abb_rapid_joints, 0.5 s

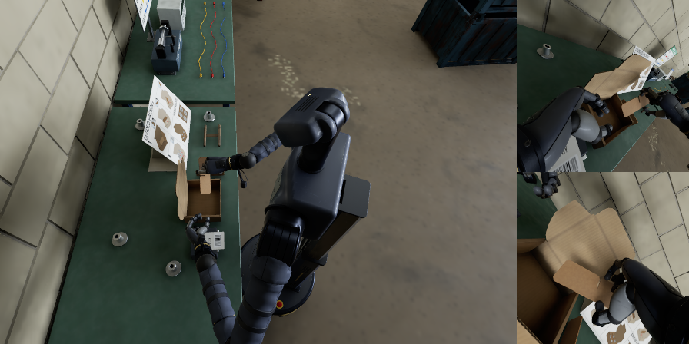R joints 9 43 -55 122 -31 -45 46, 465 -110 165, 61 -5 -79, 66 58 48, 29, tips 15 17 109, 16 77 110, 6 45 63, -10 43 56, -22 42 51. L joints -1 57 -45 117 55 -7 68, 381 97 170, -3 -94 -35, -98 -5 20, 20, tips 15 -29 124, 24 -64 125, 7 -64 125, -10 -40 66, -21 -39 60. Torso joints 924. Base. Camera 98 477 1284, 10 -51 -85, -95 -30 7
T_ROB_R: MoveAbsJ [9.0,42.9,-55.3,121.6,-31.2,-44.5,45.8], vmax, fine, tool0;
T_ROB_R: g_MoveTo 28.8;
T_ROB_R: Set_thumb [15.1,17.0,109.1];
T_ROB_R: Set_index [16.2,76.9,110.3];
T_ROB_R: Set_middle [6.1,44.6,63.0];
T_ROB_R: Set_ring [-9.9,42.9,55.9];
T_ROB_R: Set_little [-21.8,41.8,50.8];
T_ROB_L: MoveAbsJ [-0.8,56.7,-45.3,116.8,55.5,-7.0,67.7], vmax, fine, tool0;
T_ROB_L: g_MoveTo 19.7;
T_ROB_L: Set_thumb [15.2,-29.3,124.4];
T_ROB_L: Set_index [23.6,-63.9,125.5];
T_ROB_L: Set_middle [6.5,-64.0,124.9];
T_ROB_L: Set_ring [-9.8,-40.4,65.9];
T_ROB_L: Set_little [-21.4,-38.8,60.2];
Set_torso [924.2];
Set_base [0.0,0.0,0.0];

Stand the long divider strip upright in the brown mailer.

T_ROB_R: MoveAbsJ [-3.3,47.4,-43.7,119.4,-67.3,-25.7,64.5], vmax, fine, tool0;
T_ROB_R: g_MoveTo 13.9;
T_ROB_R: Set_thumb [15.4,23.1,107.6];
T_ROB_R: Set_index [17.0,70.2,108.4];
T_ROB_R: Set_ring [-10.0,43.2,56.4];
T_ROB_R: Set_little [-21.5,41.8,50.9];
T_ROB_L: MoveAbsJ [1.4,35.6,-38.9,114.2,42.7,-25.5,70.7], vmax, fine, tool0;
T_ROB_L: Set_thumb [15.3,-29.1,124.4];
T_ROB_L: Set_middle [6.6,-64.1,124.9];
T_ROB_L: Set_ring [-9.8,-40.5,65.8];
T_ROB_L: Set_little [-21.2,-38.9,60.5];
Set_base [-0.1,0.0,0.0];
